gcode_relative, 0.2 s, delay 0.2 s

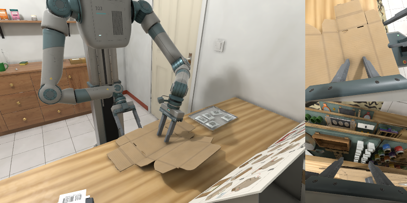R 405 -36 -7, 71 0 -71, -1 100 -1, 99. L 568 62 21, 0 -31 -95, -100 -1 0, 52. Base. Camera 1107 -373 567, -74 50 -45, 55 83 2

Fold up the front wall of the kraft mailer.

T2 G91 G1 X-0.4 Y-0.4 Z-0.3
